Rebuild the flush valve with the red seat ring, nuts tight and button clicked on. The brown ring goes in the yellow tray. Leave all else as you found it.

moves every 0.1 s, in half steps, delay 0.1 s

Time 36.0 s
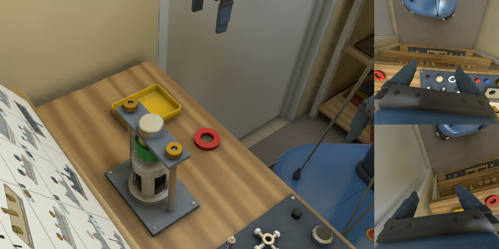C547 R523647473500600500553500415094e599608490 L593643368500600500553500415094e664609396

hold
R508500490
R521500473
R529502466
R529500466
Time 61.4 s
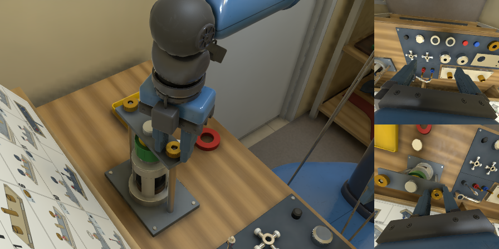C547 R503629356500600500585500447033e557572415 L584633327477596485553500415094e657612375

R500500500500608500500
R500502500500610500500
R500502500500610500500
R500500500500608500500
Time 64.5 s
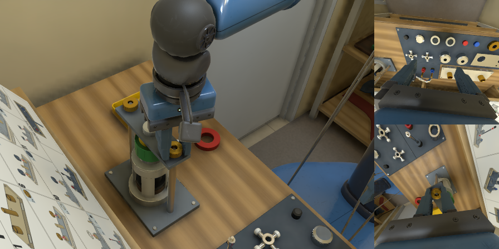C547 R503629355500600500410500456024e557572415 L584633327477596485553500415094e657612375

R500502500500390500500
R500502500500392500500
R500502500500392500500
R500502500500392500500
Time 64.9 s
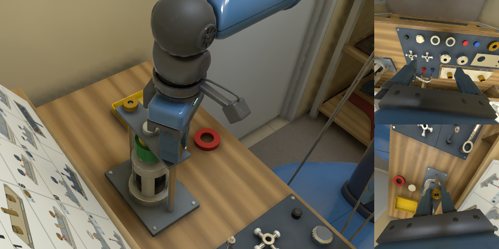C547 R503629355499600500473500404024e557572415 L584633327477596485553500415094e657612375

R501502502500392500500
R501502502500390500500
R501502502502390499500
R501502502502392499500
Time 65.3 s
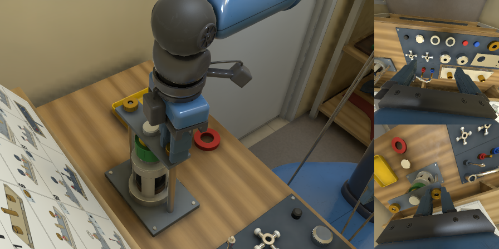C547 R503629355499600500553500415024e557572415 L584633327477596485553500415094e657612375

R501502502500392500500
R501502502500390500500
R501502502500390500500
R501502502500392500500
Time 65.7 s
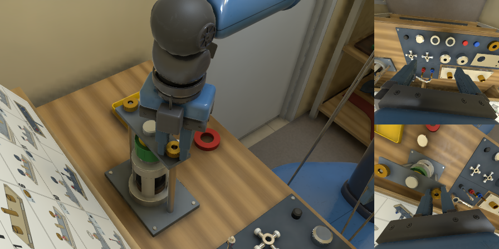C547 R503629355500600500599500483024e557572415 L584633327477596485553500415094e657612375

R499502503500392500500
R499502503500392500500
R498502501501392502500
R498502501501390502500
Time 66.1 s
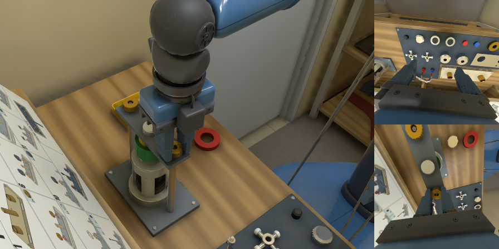C547 R503629355500600499579500561024e557572415 L584633327477596485553500415094e657612375

R498502501500390500500
R498502501500392500500
R498502501500392500500
R498502501500392500500
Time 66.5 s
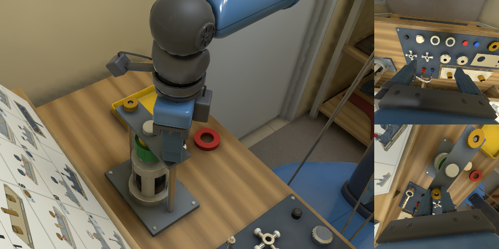C547 R504629355500600500507500600024e557571415 L584633327477596485553500415094e657612375

R498502501501398502510
R498502501501438502509
R498502501500478500500
R500502500
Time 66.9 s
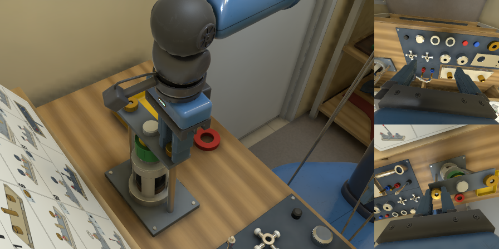C547 R503629356500600500442500582030e557571415 L584633327477596485553500415094e657612375

R502500499500508500500
R502500499500548500500
R500500500500588500500
R500500500500606500500
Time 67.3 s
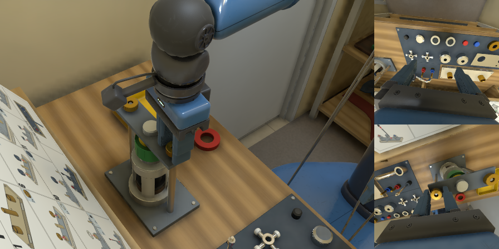C547 R503629356500600500454500589033e556571415 L583633327477596485553500415094e657612375

R500500500500608500500
R500500500500608500500
R501500502500608500500
R501500502500610500500
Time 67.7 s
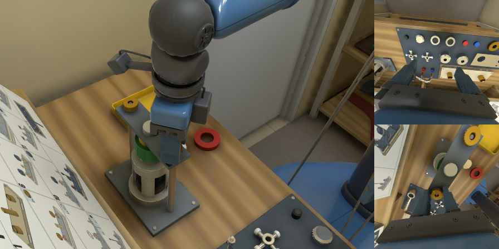C547 R503629355500600500534500594033e556571415 L584633327477596485553500415094e657612375

R500502500500610500500
R500502500500608500500
R500500500500608500500
R500500500500610500500
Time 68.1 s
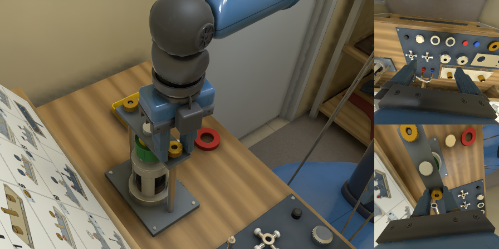C547 R503629356500600500593500538033e557572415 L584633327477596485553500415094e657612375

R500500500500608500500
R502500499500608500500
R503500501500608500500
R501502502500608500500
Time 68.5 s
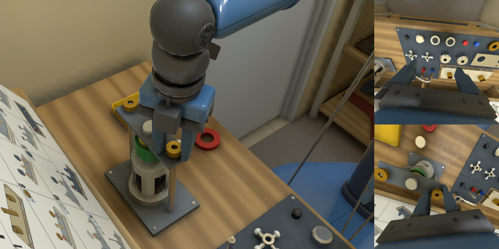C547 R503629355500600500590500456033e557572415 L584633327477596485553500415094e657612375

R500502500500610500500
R500500500500610500500
R500500500500608500500
R500500500500608500500
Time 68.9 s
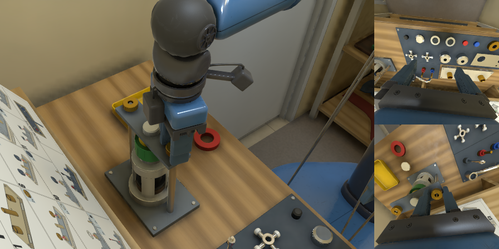C547 R503629355500600500528500404033e557572415 L584633327477596485553500415094e657612375

R500500500500608500500
R500500500500608500500
R500500500500610500500
R500500500498610501500
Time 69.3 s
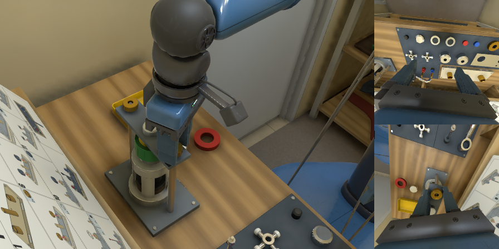C547 R503629355500600501447500415033e557571415 L584633327477596485553500415094e657612375

R501500502498608501500
R501502502500608500500
R500502500500608500500
R500500500500608500500
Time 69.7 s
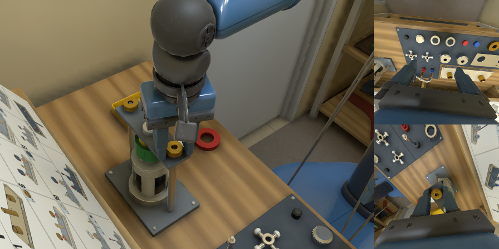C547 R503629356500600500402500482033e557572415 L584633327477596485553500415094e657612375

R500500500500602500500
R500500500500564500500
hold
hold
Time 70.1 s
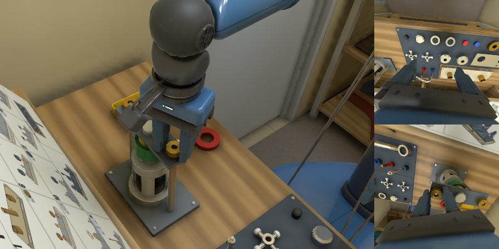C547 R503629355500600500413500549033e557571415 L584633327477596485553500415094e657612375

R500500500500500500481
hold
hold
hold
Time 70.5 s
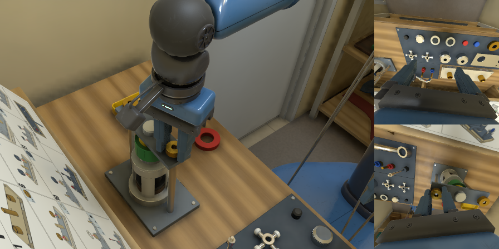C547 R503629355500600500413500550025e556571415 L584633327477596485553500415094e657612375

hold
hold
R501500502500452500500
R501500502500406500500
R501500502500394500500
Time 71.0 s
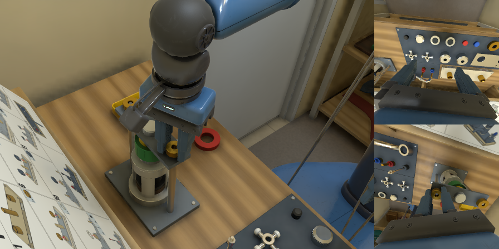C547 R503629355500600500407500536024e557571415 L584633327477596485553500415094e657612375

R501500502500392500500
R498502501500390500500
R498502501500392500500
R498502501500392500500
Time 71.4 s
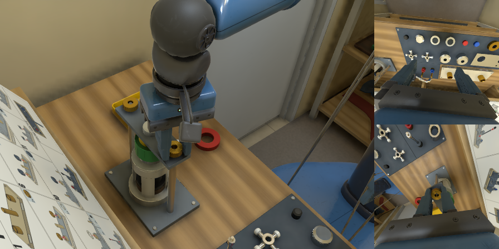C547 R503629355500600500410500456024e557571415 L584633327477596485553500415094e657612375

R498502501500390500500
R498502501500390500500
R498502501500392500500
R498502501500392500500
